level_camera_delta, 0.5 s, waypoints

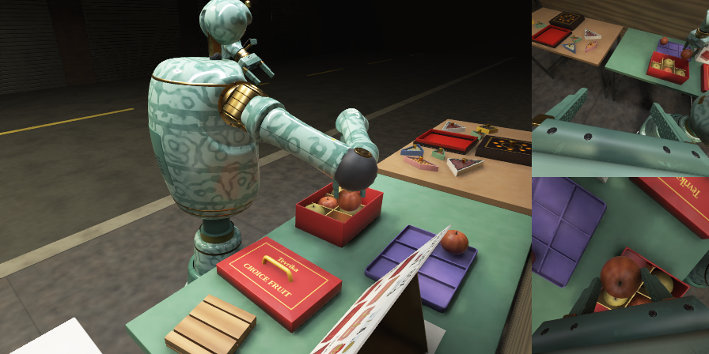R 248 474 914, 1 99 -17, -100 1 -4, 70. L -9 220 1539, 71 63 -32, -50 13 -85, 110. Base. Camera 637, -1 41 91, 100 1 0

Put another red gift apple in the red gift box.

R476505515500500501494 L500500500
